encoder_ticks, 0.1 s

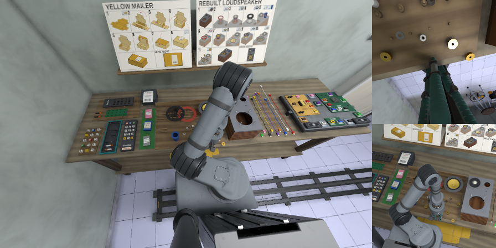R joints -64 106 39 143 0 -2 -71, 302 -14 843, -1 1 -100, 50 -87 -1, 28. Torso joints 793. Base. Camera 8 162 1612, 52 -5 -85, -10 -100 0
1324,3249,2491,3678,2046,2026,1242,28,793,0,0,2048

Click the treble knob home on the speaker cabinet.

1234,3322,2501,3626,2045,2071,1239,28,793,0,0,2048
